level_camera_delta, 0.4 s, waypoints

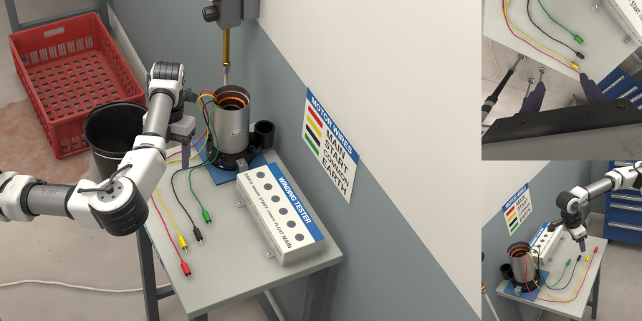R -135 1350 1233, -1 98 -22, 94 -7 -34, 67. Camera 1547, 2 74 67, 100 -2 0

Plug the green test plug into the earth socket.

R548564505481452505461
